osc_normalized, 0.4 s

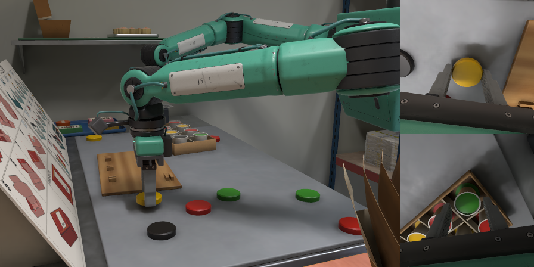R 680 -301 67, 0 -1 -100, -24 -97 1, 52. L 738 258 36, 1 0 -100, 4 -100 0, 48. Base. Camera 770 993 332, -17 -96 -23, -98 18 0

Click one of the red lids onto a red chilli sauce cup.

[-0.434, 0.203, 0.070, 0.001, 0.004, 0.000, -0.14, -0.058, -0.193, 0.400, 0.000, 0.000, 0.000, 0.30, 0.000, 0.000, 0.000]
